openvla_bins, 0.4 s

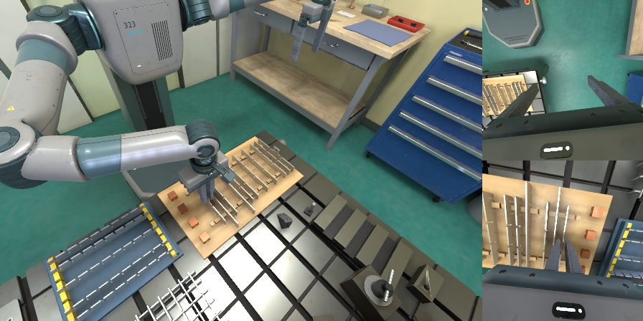R -108 116 678, -8 63 77, -75 47 -47, 13. L 249 -419 836, -8 63 77, 72 -50 48, 128. Base. Camera 662, 8 -63 -77

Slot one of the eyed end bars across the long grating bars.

128 127 128 128 128 128 0 128 128 128 128 128 128 255 128 128 128
